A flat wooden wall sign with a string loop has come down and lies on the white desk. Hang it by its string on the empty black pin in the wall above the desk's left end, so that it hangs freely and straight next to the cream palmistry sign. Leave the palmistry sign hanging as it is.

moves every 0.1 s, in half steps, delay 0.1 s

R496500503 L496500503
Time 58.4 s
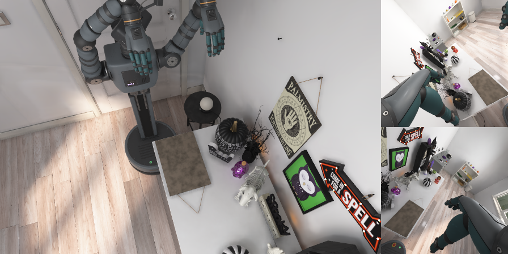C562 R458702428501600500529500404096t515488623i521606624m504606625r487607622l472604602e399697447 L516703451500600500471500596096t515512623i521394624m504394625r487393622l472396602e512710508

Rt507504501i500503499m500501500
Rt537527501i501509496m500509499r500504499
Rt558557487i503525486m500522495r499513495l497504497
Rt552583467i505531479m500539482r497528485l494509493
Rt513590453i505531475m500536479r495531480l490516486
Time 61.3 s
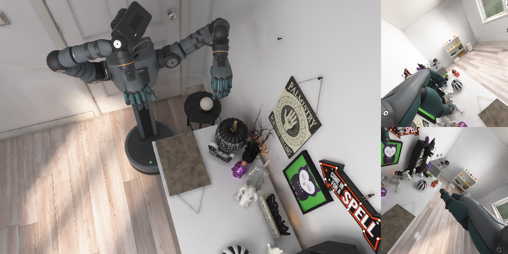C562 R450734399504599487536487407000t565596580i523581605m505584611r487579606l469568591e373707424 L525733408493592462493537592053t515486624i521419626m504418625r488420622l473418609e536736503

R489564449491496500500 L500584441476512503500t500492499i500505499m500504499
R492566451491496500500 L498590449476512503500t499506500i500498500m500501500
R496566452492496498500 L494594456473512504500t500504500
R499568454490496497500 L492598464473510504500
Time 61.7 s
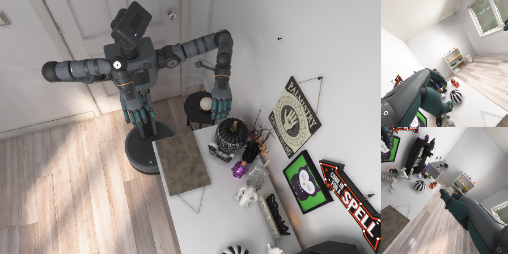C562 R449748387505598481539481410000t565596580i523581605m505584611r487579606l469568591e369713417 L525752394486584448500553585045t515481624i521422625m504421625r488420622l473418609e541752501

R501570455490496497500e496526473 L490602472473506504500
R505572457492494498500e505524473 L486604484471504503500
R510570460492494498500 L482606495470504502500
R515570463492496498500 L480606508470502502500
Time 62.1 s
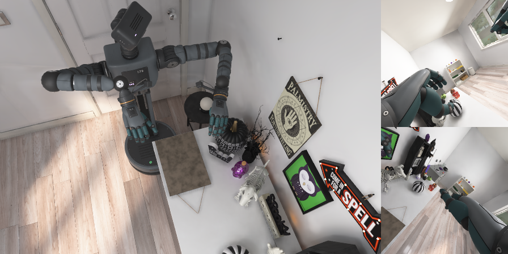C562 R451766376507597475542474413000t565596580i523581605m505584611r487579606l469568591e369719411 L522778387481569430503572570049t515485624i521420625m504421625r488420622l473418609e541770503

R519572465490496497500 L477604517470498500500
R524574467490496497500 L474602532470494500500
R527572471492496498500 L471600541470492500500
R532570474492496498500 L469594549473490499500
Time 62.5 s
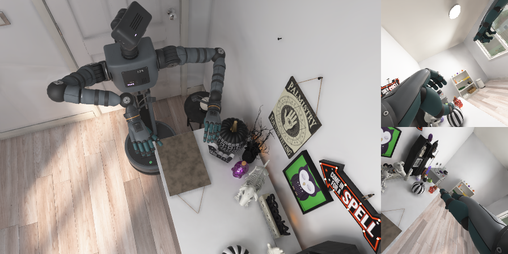C562 R456780369509595470544469416000t565596580i523581605m505584611r487579606l469568591e376726404 L518797391483553417500584554049t515485624i521420625m504421625r488420622l473418609e535786510

R535572476492496498500 L468588556477488497500
R536570478492496498500 L466584564477486497500
R538568479490496497500 L462578568480484496500
R541568483490496497500 L457570572480484496500
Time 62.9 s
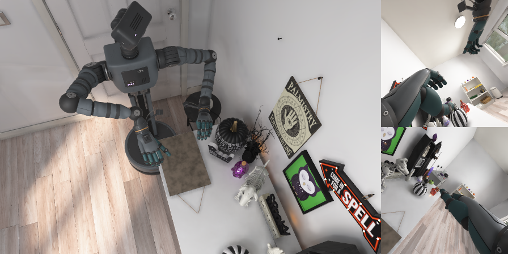C562 R466798362511593464547463420000t565596580i523581605m505584611r487579606l469568591e386736397 L511819406495536407498593536049t515485624i521420625m504421625r488420622l473418609e523799519

R542570484492496498500 L455566576482482495500
R544568485492496498500 L452560579484482496500
R546568486492496498500e558552492 L451554580484482496500e441530526
R547566489492496498500 L450548582485482494500
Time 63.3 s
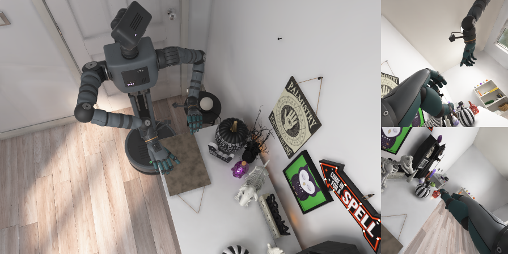C562 R477813359513590459549458423000t565596580i523581605m505584611r487579606l469568591e398748394 L501832423509523403497597523049t515485624i521420625m504421625r488420622l473418609e509806526

R547566489492496498500 L447544583485482494500
R547566489494496499500 L445538586485482494500
R548566491494496499500 L447532587484480496500
R548564491493498496500 L449528588486480497500
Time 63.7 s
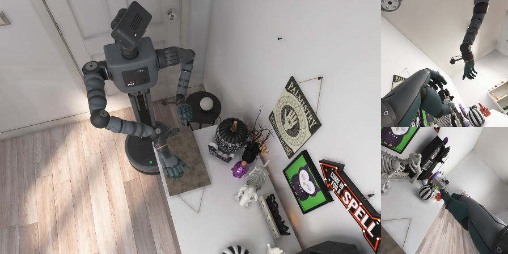C562 R486826356514589456551455427000t565596580i523581605m505584611r487579606l469568591e410762396 L491839439522513403498599512049t515485624i521420625m504421625r488420622l473418609e494810531

R548562491493498496500e560560527 L451524585487480495500
R540554492494496499500e558542531 L458520575488482496500
R531540494494496499500e546532529 L467514557490486497500
R518524496e530524520 L480510537492492498500
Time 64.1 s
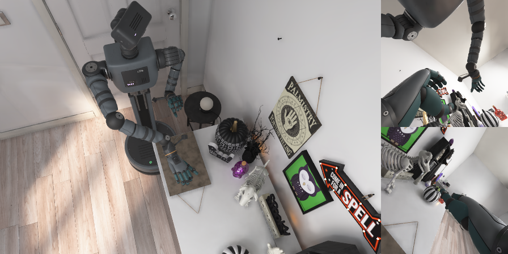C562 R497840354517586452552451430000t565596580i523581605m505584611r487579606l469568591e422772402 L480843458536502407499600502049t515485624i521420625m504421625r488420622l473418609e481813532

R507510499e512510511 L491506518496496498500
hold
R499500502
hold
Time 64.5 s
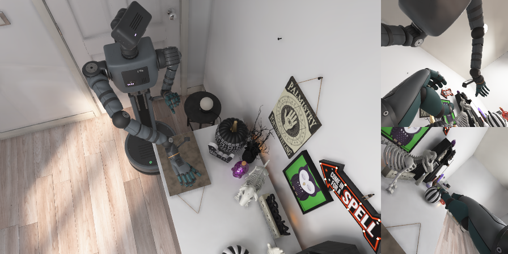C562 R499842354517586451552450431000t565596580i523581605m505584611r487579606l469568591e424773403 L479844460538500407500600500049t515485624i521420625m504421625r488420622l473418609e480813532

L499500502
L499500502
hold
R496498500
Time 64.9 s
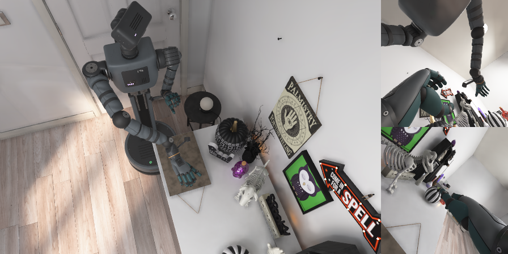C562 R499842354517586451552450431000t565596580i523581605m505584611r487579606l469568591e424773404 L479844460538500407500600500049t515485624i521420625m504421625r488420622l473418609e480813532

R495496502
R495496502 L496500503
hold
hold
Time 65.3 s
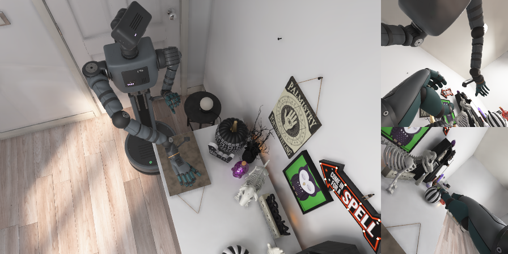C562 R499842354517586451552450431000t565596580i523581605m505584611r487579606l469568591e423773403 L479844461538500407500600500049t515485624i521420625m504421625r488420622l473418609e480813532

hold
R497502501 L497502501
R496512503e502512501 L497510501e504514497
R496524503e502526501 L497524501e503526499
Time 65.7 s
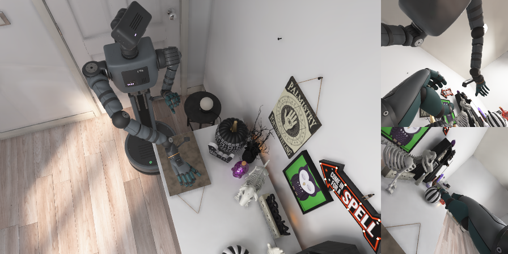C562 R498843354517586451552450431000t565596580i523581605m505584611r487579606l469568591e423774403 L479845461538500407500600500049t515485624i521420625m504421625r488420622l473418609e480814531

R499534502e502536501 L499534502e502536501
R499542502e502544501 L499544502e499544497
R498552504e503552504 L499552502e497550492
R497546501e501548503 L497546501e497546494
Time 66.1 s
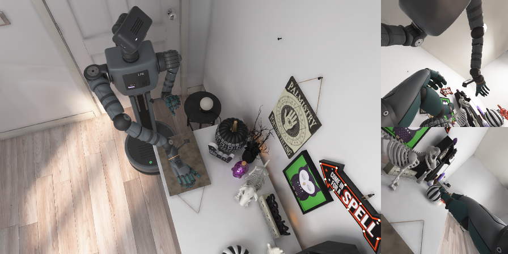C562 R498851354517586451552450431000t565596580i523581605m505584611r487579606l469568591e424784404 L479853461538500407500600500049t515485624i521420625m504421625r488420622l473418609e480824531

R497540501e502542501 L497540501e499542497
R497536501e500540500 L497540501e501540498
R497536501e500540500 L497538501e502540501
R497538501e500540500 L497538501e501540503
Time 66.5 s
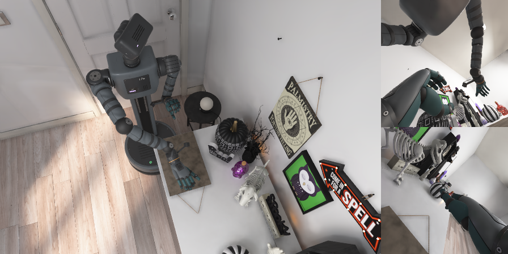C562 R499861354517586451552450431000t565596580i523581605m505584611r487579606l469568591e424793404 L479863461538500408500600500049t515485624i521420625m504421625r488420622l473418609e479833530

R497538501e500542500 L499540502e502542501
R498540504e500542500 L499540502e500542500
R496540503e502542501 L497540501e500542500
R497538501e502542501 L497540501e500542500
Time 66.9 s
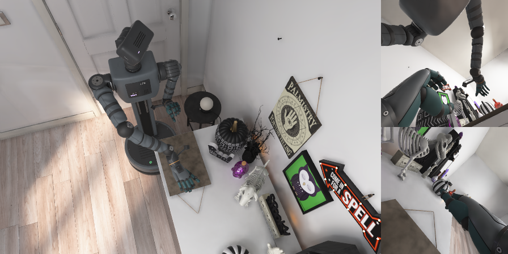C562 R498870354517586451552450431000t565596580i523581605m505584611r487579606l469568591e424802404 L479872461538500407500600500049t515485624i521420625m504421625r488420622l473418609e479842530

R497538501e502542501 L497540501e500540500
R497538501e502542501 L499540502e500540500
R499538502e502542501 L499540502e500540500
R499538502e502542501 L497538501e500540500
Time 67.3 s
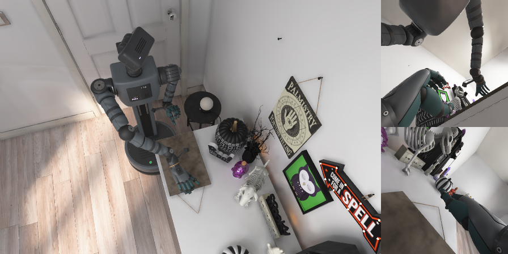C562 R498878354517586451552450431000t565596580i523581605m505584611r487579606l469568591e424811404 L479881461538500407500600500049t515485624i521420625m504421625r488420622l473418609e479851530

R497536501e500538500 L497534501e502538501
R497526501e499530497 L497526501e503532506
R497514501e497520496 L499516502e504522509
Re496508498
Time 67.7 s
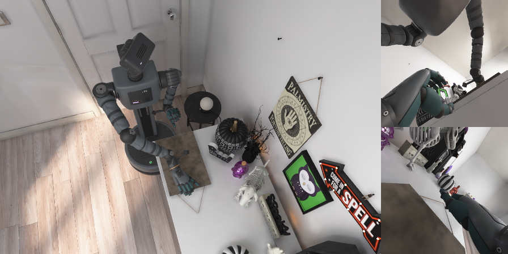C562 R498886354517586451552450431000t565596580i523581605m505584611r487579606l469568591e423817403 L479888461538500408500600500049t515485624i521420625m504421625r488420622l473418609e480857532

hold
hold
hold
hold
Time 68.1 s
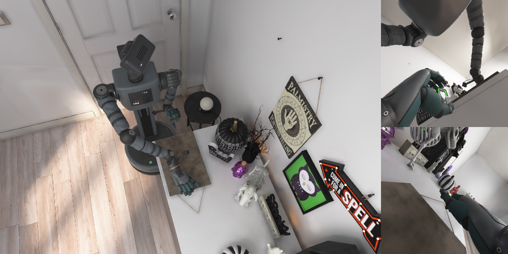C562 R498886354517586451552450431000t565596580i523581605m505584611r487579606l469568591e423817403 L479888461538500407500600500049t515485624i521420625m504421625r488420622l473418609e480857532

R498522499e512512511 L497502494500502500500t500496500i500504500m500504500r500505500l500505500
R498542495e521526520 L494502490500506500500t500495500i500505500
R498540495e519530519 L495500493m500504500r500505500l500505500
R496530498e514522516 Lt500496500i500504500m500504500r500505500l500504500
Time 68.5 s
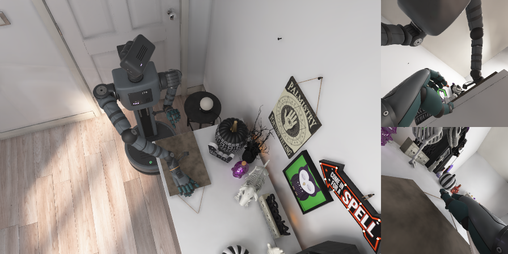C562 R498891353517586451552450431000t565596580i523581605m505584611r487579606l469568591e426821406 L478888459536500407500600500042t515482624i521424625m504424625r488424622l473423609e481858531

R494516511e507508508 Lt500497500i500504500m500504500
R491506525e503494499 Lt500494499i500503500m500501500
R484504539500502500500 Lt499500500i500501500m500501500
R477504549500506500500i500499500m500498500 Lt500495500i500502500m500501500
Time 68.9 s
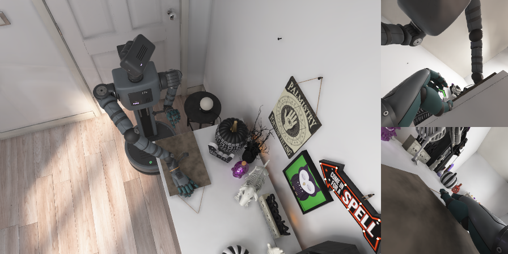C562 R497894355517585451552449431000t565596580i523582605m504586611r487579606l469568591e427820406 L478888459536500407500600500034t516477624i521428625m504427625r488428622l473426609e481858531

R471504555502510501500m501497500e493494492 Lt501486497i500508498m500505499
R469502554502514501500e489506492 Lt500499500i500501500m500500501
R467502550502518501500i500497500m501496500e483512493 Lt500504501i500498501m500500501
R464502547502520501500m500496500e488518496 Lt499509502
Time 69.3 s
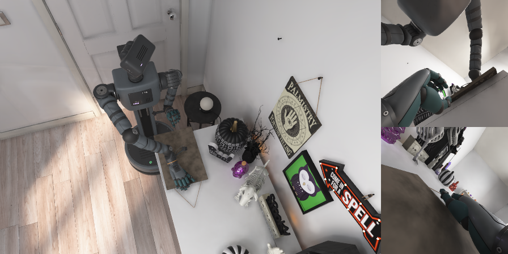C562 R492894366513585449545449427000t565596580i523581605m505586611r487579606l469568591e425820405 L478888459536500407500600500024t516470623i521432624m504429625r488428622l473426609e481858531

R463504544502522501500i500498499e489522499
R462504541502522501500e493526501
R463504539502520501500e490526502
R463504537502520501500m500496500e487530502
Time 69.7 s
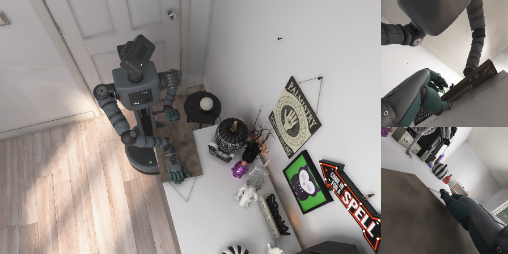C562 R484894374505585447533449421000t565596580i523580605m505585611r487579606l469568591e423825404 L478888459536500407500600500034t515477624i521429626m504429626r488428622l473426609e481858531

R461504536502522501500e491528504
R461504536502522501500e493526505
R464504533502518501500e493522505
R467504528502514501500m499496501e494518503
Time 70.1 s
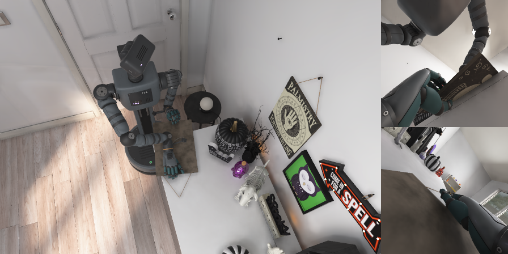C562 R476894382496585447519449416000t565596580i523580605m505584611r487579606l469568591e421830405 L478888459536500407500600500034t515477624i521429626m504429626r488428622l473426609e481858531

R476504519502510501500i500499500
R485504510
hold
R494504503m500496500
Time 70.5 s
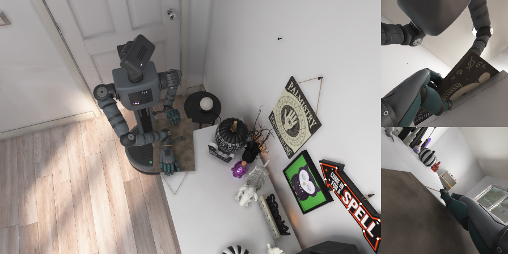C562 R473894384494585447516449416000t565596580i523580605m504585611r487579606l469568591e420831406 L478888459536500407500600500034t515477624i521429626m504429626r488428622l473426609e481858531

hold
hold
R495484497 L498500490t500499500i500502500m500501500r500502500l500502500
R491462491502502501500m501496500e482484483 L499500477498498499500t500493499i500504499m500502499r500507500l500507500
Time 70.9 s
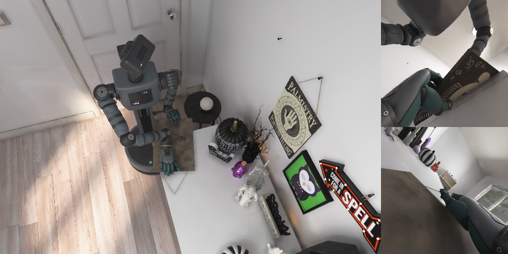C562 R473894384494585448516449415000t565596580i523580605m504584611r487579606l469568591e420830405 L478888459535500407500600500034t515477624i521429626m504429626r488428622l473426609e481858531

R481440472502502501500m501500500e463474471 L499498468498496499500t500497500i500503500m500503500r500502500l500502500
R465434454503502504500i500501500m500502500e452458463 L498498465500496500500t500496500i500506500m500505500r500505500l500505500
R447450442503502508500m500503500e452440463 L497500471500496500500t500497500r500505500l500505500
R433474438503502511500e451444469 L499500481i500506500m500505500l500505500
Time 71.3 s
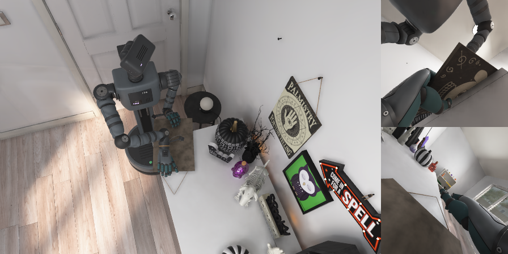C562 R467882377491586449516451414000t565596580i523580605m505582611r487579606l469568591e411821398 L478888452538500407500600500025t515473624i521434626m504433625r488433622l472431609e479860528

R424494437505504512500e441464475 L500500491t500496500i500506500m500505500r500505500l500505500
R422506438507504513500 Lt500497500i500506500m500505500r500505500l500505500
R420510442507504513500 Lt500497501i500506500m500505500r500505500l500505500
R417510443507506513500 Lt500496501i500506500m500505500r500505500l500505500
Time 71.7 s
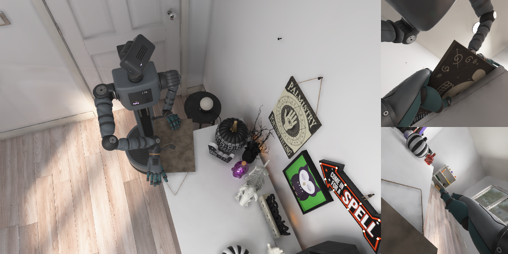C562 R448881361481587454518457412000t565596580i523580605m505584611r487579606l469568591e397815393 L479888450538500408500600500013t515469624i521441626m504439626r488441622l472439609e479861527

R415506446507506513500 Lt500496500i500506500m500505500r500505500l500505500
R413500450508506511500 Lt500494499i500501499m500506499r500501500l500505500
R412492456509506509500 Lt500493500m500506500l500505500
R411484462510506507500e418480506 Lt500497499i500504498m500501499r500502499l501505500
